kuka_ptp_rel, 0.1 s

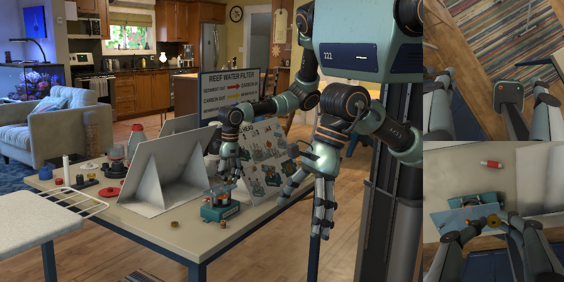R joints -23 31 110 28 -84 162, 291 -354 914, 0 0 -100, -88 -47 0, 16, tips 0 -19 146, 12 14 147, -12 15 147. L joints -17 -1 136 -1 -100 90, 368 243 1062, 34 0 -94, 0 -100 0, 126, tips 0 75 145, 12 -74 147, -12 -74 147. Torso joints 916. Base. Camera 748 845 1386, -30 -92 -25, -95 31 1

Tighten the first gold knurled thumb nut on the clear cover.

R: PTP_REL {A1 -0.06, A2 0.11, A3 0.02, A4 0.12, A5 0.05, A6 -11.93}
R: GRIP(19.9)
R: SET_thumb({thumb_x 0.0, thumb_y -1.6, thumb_z 0.2})
R: SET_index({index_x 0.0, index_y 1.7, index_z 0.2})
R: SET_middle({middle_x 0.0, middle_y 1.4, middle_z 0.1})
